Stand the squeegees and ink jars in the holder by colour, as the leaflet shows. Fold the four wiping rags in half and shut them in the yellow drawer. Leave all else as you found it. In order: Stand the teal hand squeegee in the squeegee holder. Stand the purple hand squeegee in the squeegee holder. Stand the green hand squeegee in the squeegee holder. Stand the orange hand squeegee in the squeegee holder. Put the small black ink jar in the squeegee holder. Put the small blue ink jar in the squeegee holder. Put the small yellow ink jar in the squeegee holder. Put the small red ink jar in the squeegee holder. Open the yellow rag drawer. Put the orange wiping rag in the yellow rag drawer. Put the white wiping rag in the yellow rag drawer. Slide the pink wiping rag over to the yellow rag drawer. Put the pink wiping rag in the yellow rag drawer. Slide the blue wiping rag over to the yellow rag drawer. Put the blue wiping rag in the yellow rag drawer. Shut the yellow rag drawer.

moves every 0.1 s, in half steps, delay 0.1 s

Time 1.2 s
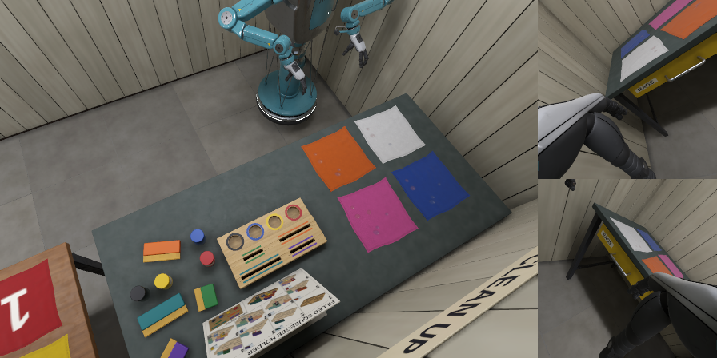C565 R555794517500600500575500433096t515488623i521606624m504606625e472743565 L632786558500600500426500567096t515512623i521394624m504394625e670733621

hold
B500498500
B500494499
B501488497
B501482495
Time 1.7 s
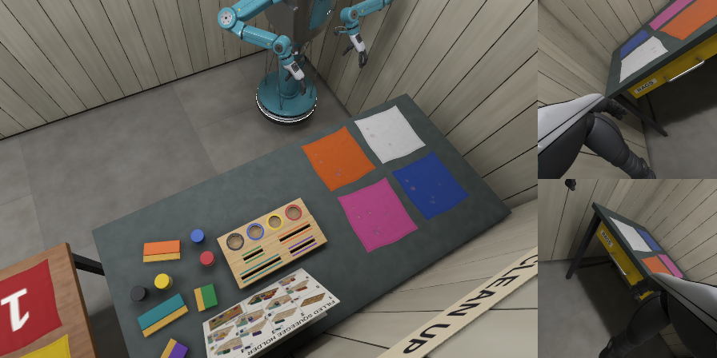C565 R553794516500600499574500433096t515488623i521606624m504606625e471743565 L631786557500600500426500567096t515512623i521394624m504394625e670733620

B502476494
B502471493
B502465491
B502460490
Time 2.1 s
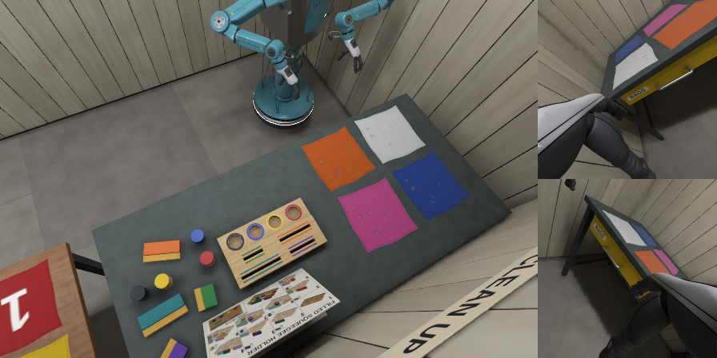C565 R544794507500600500573500432096t515488623i521606624m504606625e463743558 L622786546500600500427500569096t515512623i521394624m504394625e663733610

B503455489
B503451488
B503447487
B503443486
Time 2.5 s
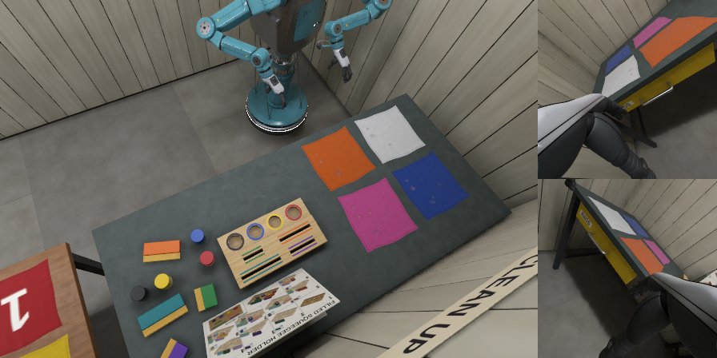C565 R526794492500600500571500429096t515488623i521606624m504606625e448743547 L606786528500600500430500571096t515512623i521394624m504394625e650733592

B503440485
B503437484
B503434483
B504431483
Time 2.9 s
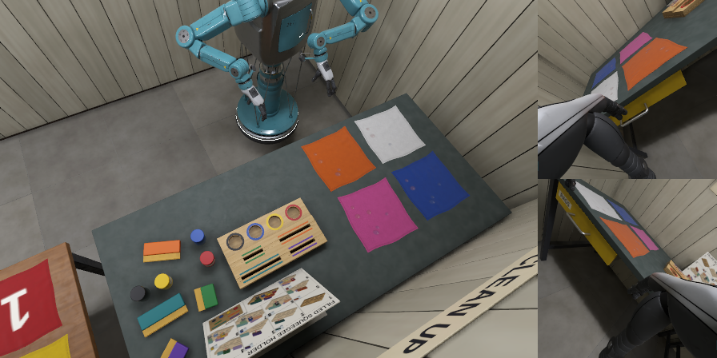C565 R502794473500600500567500426096t515488623i521606624m504606625e427743532 L583786505500600500433500574096t515512623i521394624m504394625e631733567

B504430483
B504429482
B503428482
B503428482
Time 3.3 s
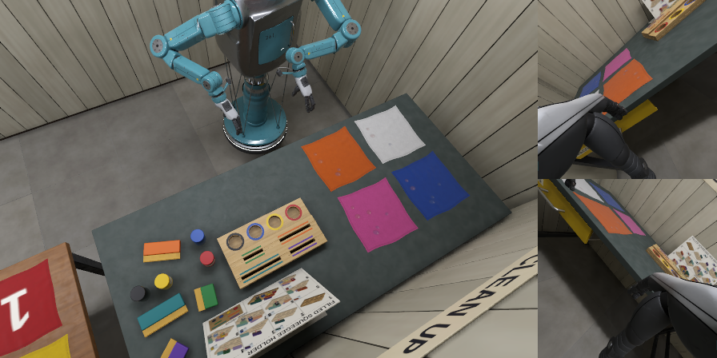C565 R473794452500600500563500422096t515488623i521606624m504606625e402743515 L556786480500600500437500578096t515512623i521394624m504394625e607733540

B504429482
B504430482
B504431483
B504432484
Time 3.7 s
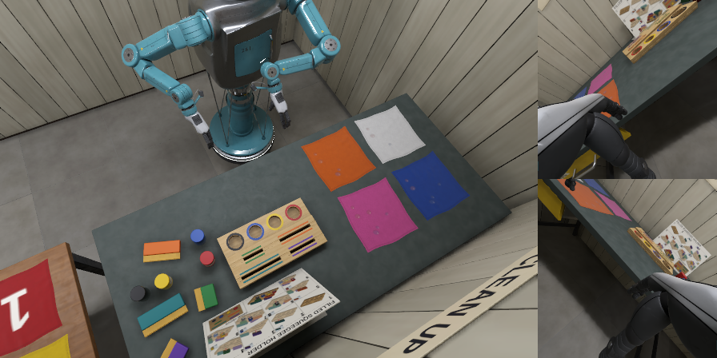C565 R443794433500600500558500419096t515488623i521606624m504606625e375743500 L527786456500600500442500581096t515512623i521394624m504394625e581733513

B503434484
B503437484
B503441485
B503444486
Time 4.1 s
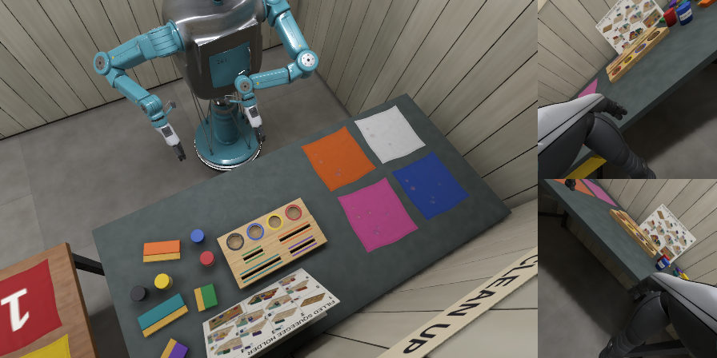C565 R414794417500600500554500416096t515488623i521606624m504606625e350743487 L500786436500600500446500584096t515512623i521394624m504394625e556733490

B503448487
B503452488
B503457489
B502462491
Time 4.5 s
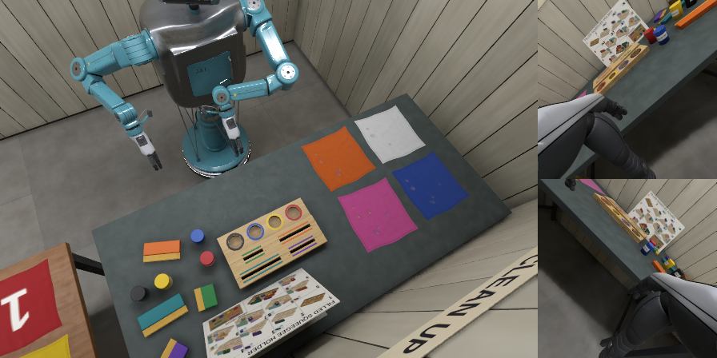C565 R391794405500600500551500414096t515488623i521606624m504606625e329743478 L477786421500600500449500586096t515512623i521394624m504394625e535733472

B502467492
B502472493
B501478494
B501484496
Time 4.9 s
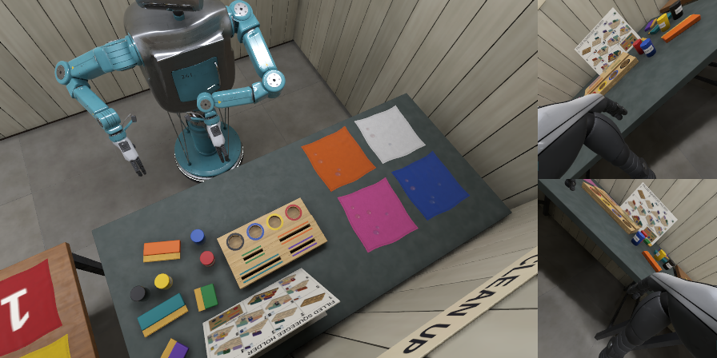C565 R377794399500600500549500413096t515488623i521606624m504606625e315743472 L463786413500600500451500587096t515512623i521394624m504394625e521733461

B501489498
hold
hold
hold
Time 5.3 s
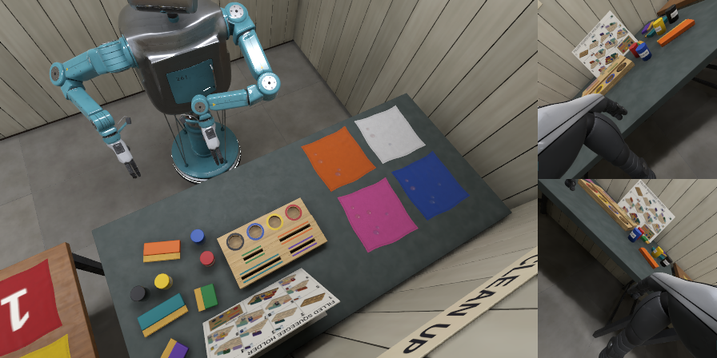C565 R373794397500600500548500413096t515488623i521606624m504606625e311743470 L460786410500600500452500588096t515512623i521394624m504394625e517733457

hold
hold
hold
hold
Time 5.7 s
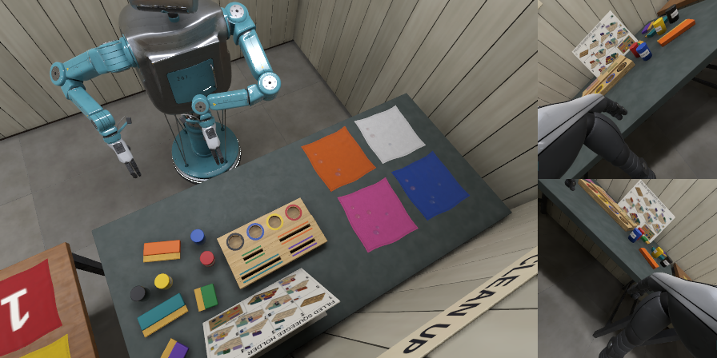C565 R374794397500600500548500413096t515488623i521606624m504606625e311743470 L460786410500600500452500588096t515512623i521394624m504394625e517733457

R504496497 L509498503
R507492493 L517494507
R512486488 L537486514
R519478483 L554478520
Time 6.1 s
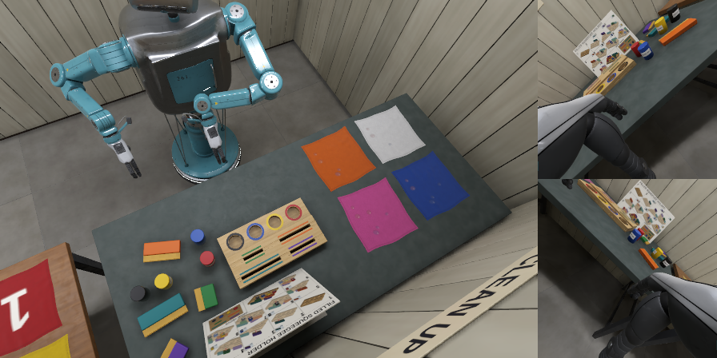C565 R374793396500600500548500413096t515488623i521606624m504606625e311744469 L463785412500600500452500588096t515512623i521394624m504394625e519733458

R526468475 L569474525
R531462469 L578470530e571470547
R537458464 L582468533e572466555
R539456463 L584468533e569468564
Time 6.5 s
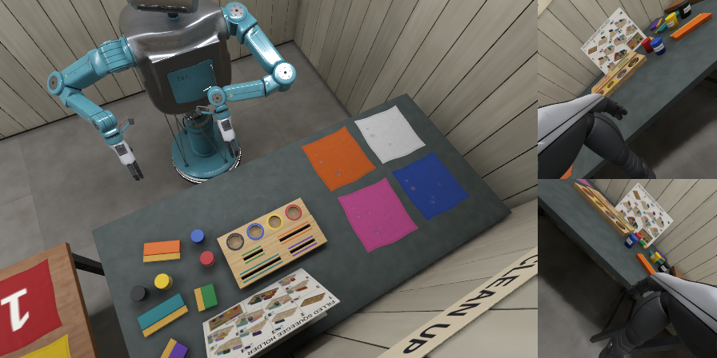C565 R380786390500600500548500413096t515488623i521606624m504606625e311745458 L478779417500600499452500588096t515512623i521394624m504394625e532729466

R541454463 L584470531e566470570
R540454461 L584468531e561468577
R540454461 L584468533e554468582
R540454461 L582468533e549468587
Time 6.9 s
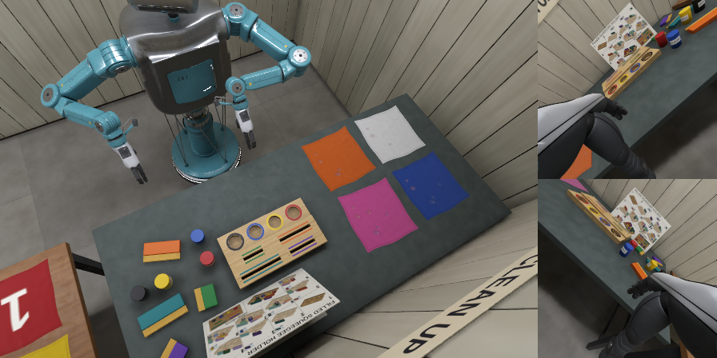C565 R389776382499600500548500412096t515488623i521606624m504606625e313742439 L496772424500600500452500588096t515512623i521394624m504394625e546722481

R541454463 L582470533e541468591
R538454461 L584468531
R537456464 L582468531
R535458466 L580470531
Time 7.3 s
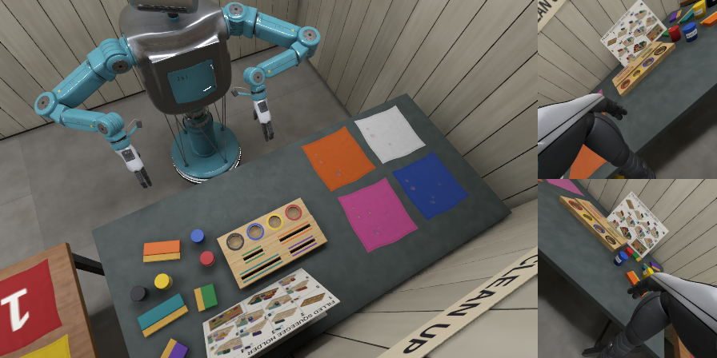C565 R397767374499600500548500412096t515488623i521606624m504606625e318735422 L514765431500600500452500588096t515512623i521394624m504394625e555715501

R530464471 L574472528
R525472478 L563476524
R516482485 L543484515
R509488490 L526492510
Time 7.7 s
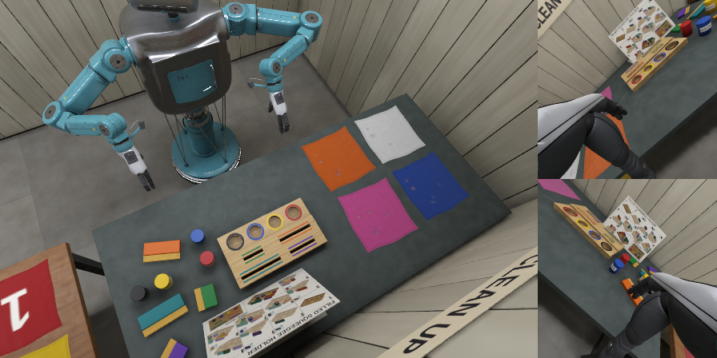C565 R403760369499600500548500412096t515488623i521606624m504606625e326737414 L528760437500600500452500588096t515512623i521394624m504394625e558711519

R503494495500500498500 L511496504
hold
hold
hold
L500500500 B504496500
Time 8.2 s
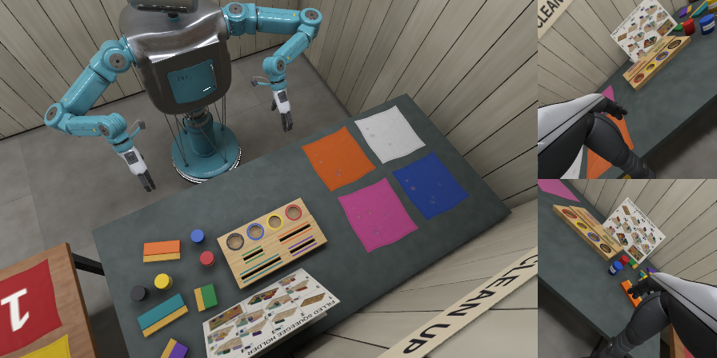C565 R404759368500600500548500412096t515488623i521606624m504606625e328737412 L531759438500600500452500588096t515512623i521394624m504394625e558710522

B511490500
L499500496 B520482500
B528474500
B534468500
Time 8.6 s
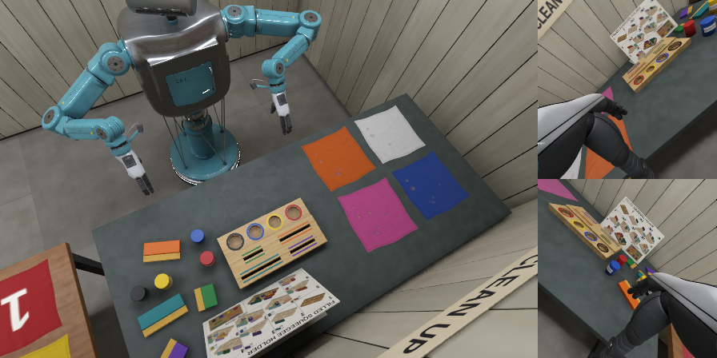C565 R402759362500600499548499412096t515488623i521606624m504606625e326737406 L529759432500600500452500588096t515512623i521394624m504394625e556710516

B539464501
B543460501
B546457500
B547456500
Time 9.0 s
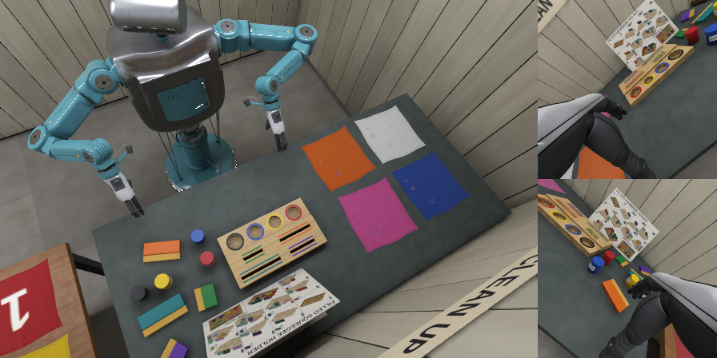C565 R397759340500600500548500412096t515488623i521606624m504606625e321737384 L524759410500600500452500588096t515512623i521394624m504394625e550710494

B547456501
B546457501
B543460500
B539464500
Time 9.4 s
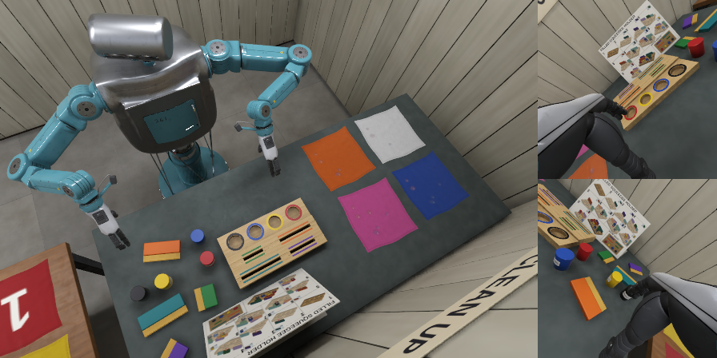C565 R390759311500600500549500413096t515488623i521606624m504606625e314737356 L517759382500600500452500587096t515512623i521394624m504394625e543710466

B534468500
B528474500
B520481500
B512488501
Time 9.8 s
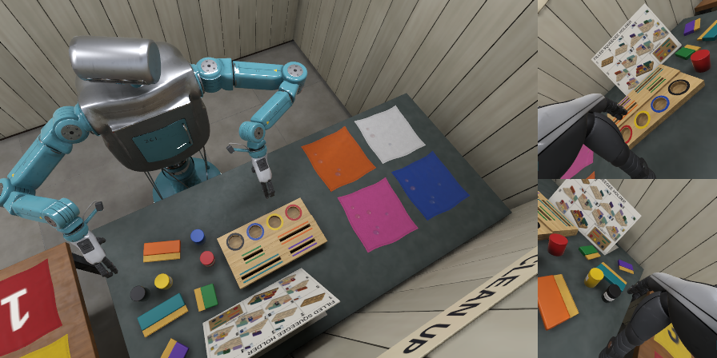C565 R385759290500600500548500413096t515488623i521606624m504606625e308737335 L511759361500600500452500587096t515512623i521394624m504394625e538710446

hold
hold
hold
hold
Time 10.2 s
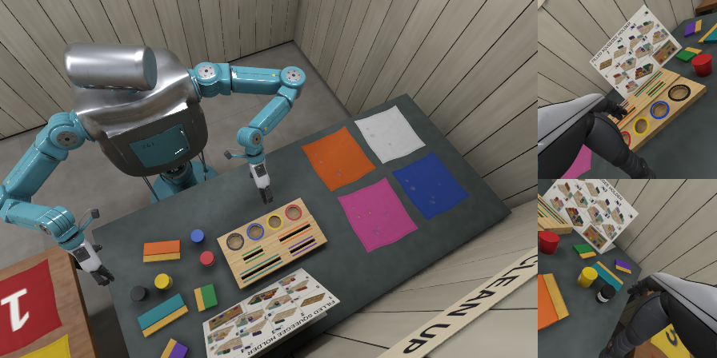C565 R384759287500600500549500413096t515488623i521606624m504606625e307737331 L510759357500600500451500587096t515512623i521394624m504394625e537710442

hold
hold
hold
B501500500
B510500500
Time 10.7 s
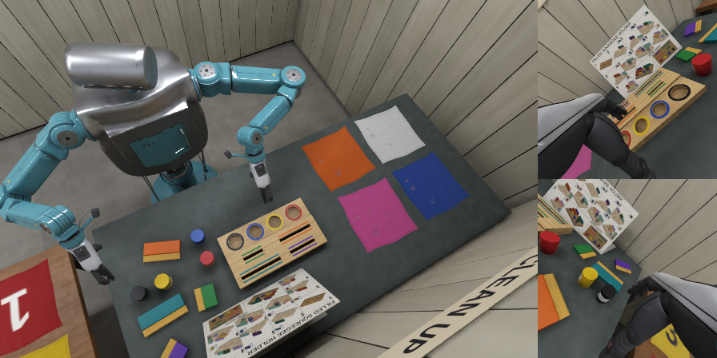C565 R384759287500600500549500413096t515488623i521606624m504606625e307737331 L510759357500600500451500587096t515512623i521394624m504394625e537710442

B524500500
B534500500
B535500500
B525500500
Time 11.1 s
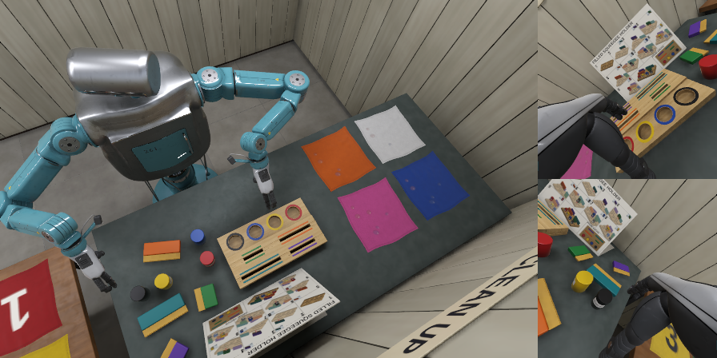C565 R388759279500600500549500413096t515488623i521606624m504606625e312737323 L515759350500600500451500587096t515512623i521394624m504394625e541710434

hold
hold
hold
hold
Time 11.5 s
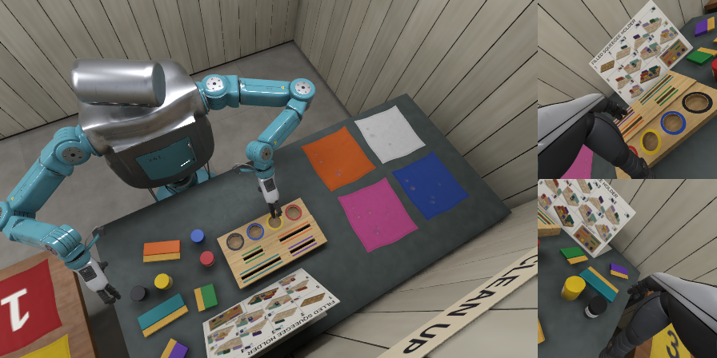C565 R391759273500600500549500413096t515488623i521606624m504606625e315737318 L518759344500600500451500587096t515512623i521394624m504394625e544710429

hold
hold
hold
R505504495t500502500i500499500m500499500
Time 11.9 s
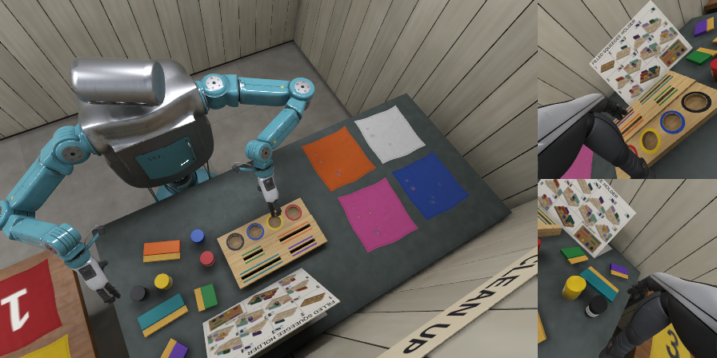C565 R391759274500600500549500413096t515488623i521606624m504606625e315737318 L518759344500600500451500587096t515512623i521394624m504394625e544710429

R514510488t500506502i500496501m500498500
R528516475500498500500t500504501m500496500
R541522465t500502501
R551532453500498500500
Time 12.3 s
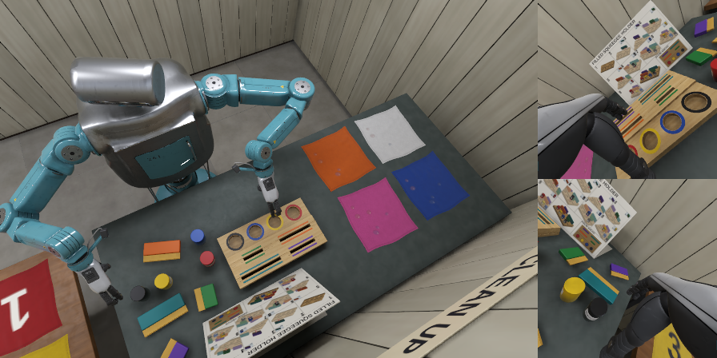C565 R394761271500600500549500413096t515492624i521602625m504604625e318740316 L518759344500600500451500587096t515512623i521394624m504394625e544710429

R558538448500498500500t500501500i500498500m500498500
R562538445500496500500t500504501i500497501m500499500
R564538443t500501500i500499500m500498500
R562542443498498498500
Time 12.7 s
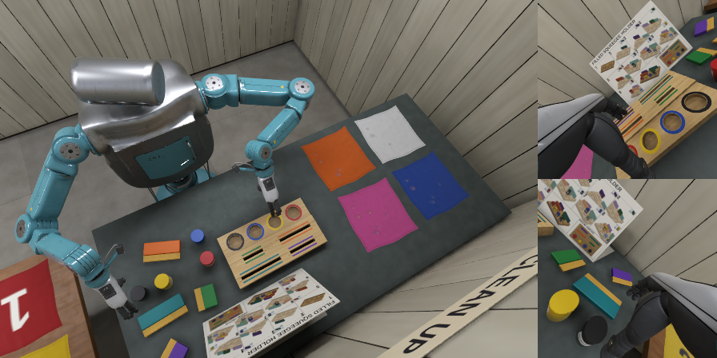C565 R406768260500600501551501414092t515494625i521600625m504602625e332746311 L518759344500600500451500587096t515512623i521394624m504394625e544710429

R556546448498498498500
R546554458498498500500
R535562466
R522566474
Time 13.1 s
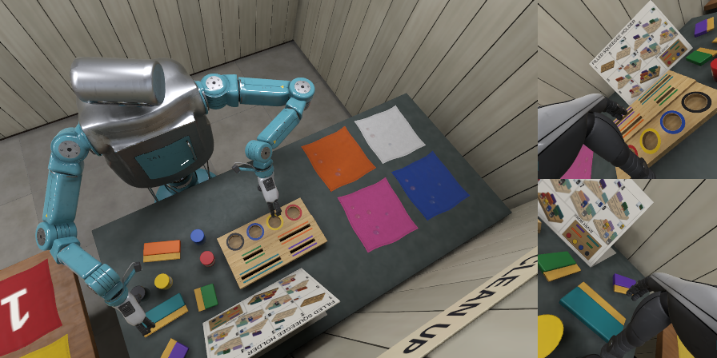C565 R418778249500600501552501415092t515494624i521600625m504600625e346750307 L518759344500600500451500587096t515512623i521394624m504394625e544710429

R514562484
R507544491
R501528496
hold
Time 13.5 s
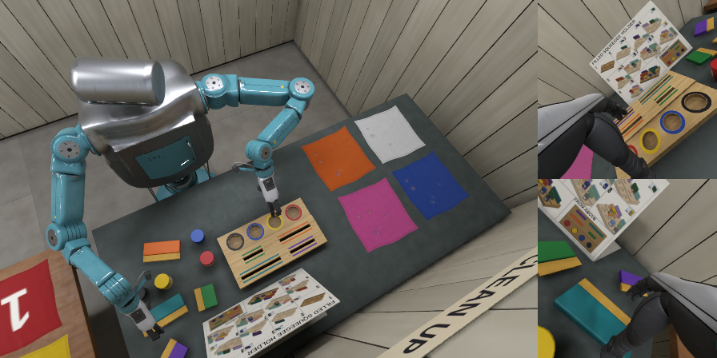C565 R422790245500600500552500415092t515493624i521600625m504600625e351753309 L518759344500600500451500587096t515512623i521394624m504394625e544710429

hold
R500500500
hold
hold
R500504500
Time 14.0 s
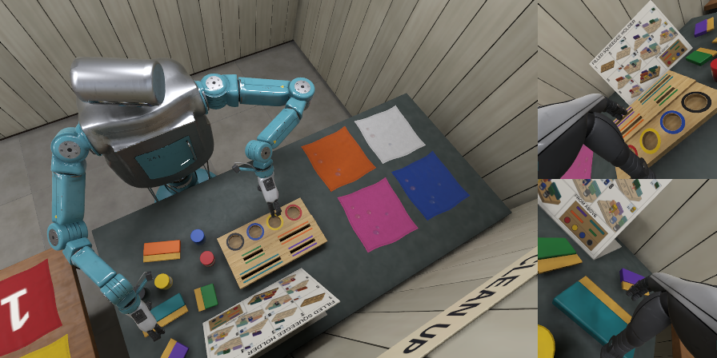C565 R422792245500600500552500415092t515493624i521600625m504600625e351754309 L518759344500600500451500587096t515512623i521394624m504394625e544710429

R500508500
R500510500
R500510500
R500510500
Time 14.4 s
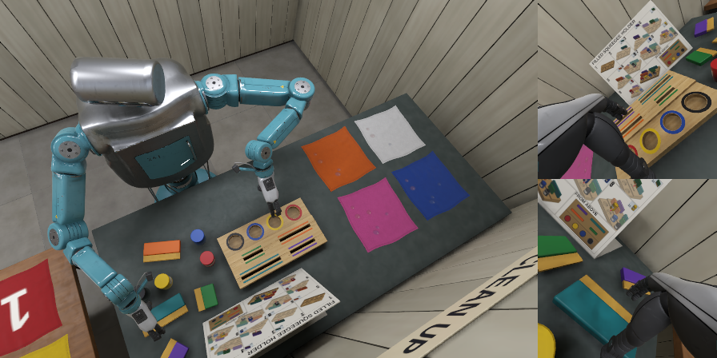C565 R422794245500600500552500415092t515493624i521600625m504600625e351754309 L518759344500600500451500587096t515512623i521394624m504394625e544710429

R500510500
R500510500
R500512500
R500512500500498500500
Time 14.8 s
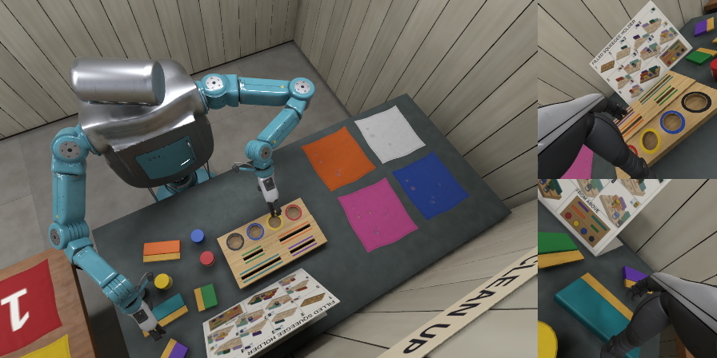C565 R422796245500600500552500415092t515493624i521600625m504600625e351755310 L518759344500600500451500587096t515512623i521394624m504394625e544710429

R498510500
R498510500
R500510500
R500510500
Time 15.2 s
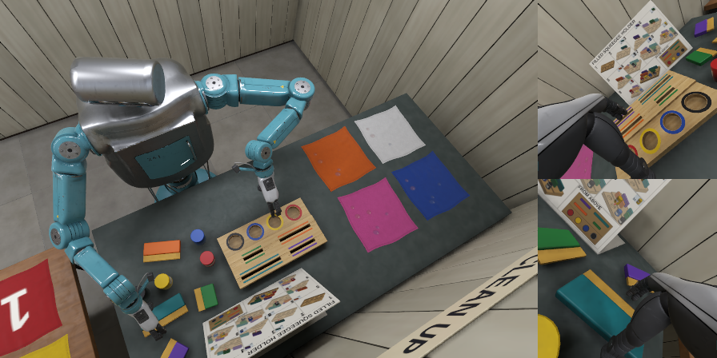C565 R421798245500600500553500415092t515493624i521600625m504600625e351755310 L518759344500600500451500587096t515512623i521394624m504394625e544710429

R500508498
R500508498
hold
R500504500
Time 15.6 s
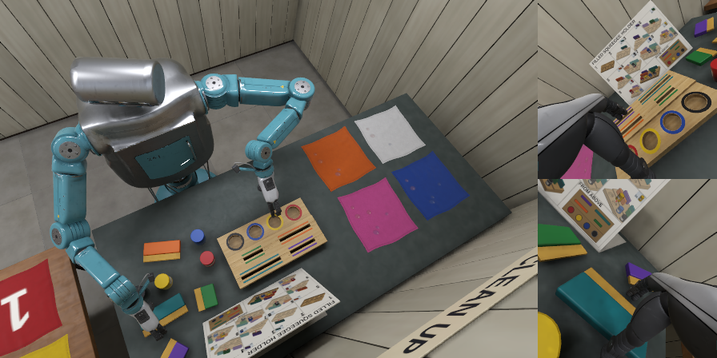C565 R421800245500600500553500415092t515493624i521600625m504600625e352756311 L518759344500600500451500587096t515512623i521394624m504394625e544710429

R500504500
R500504500
R500504500
R500504500
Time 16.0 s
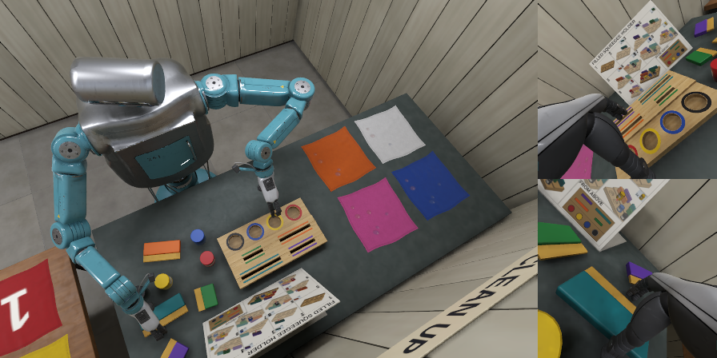C565 R421801245500600500553500415092t515493624i521600625m504600625e352756311 L518759344500600500451500587096t515512623i521394624m504394625e544710429

R500504500
R500504502
R500504502
R500506500
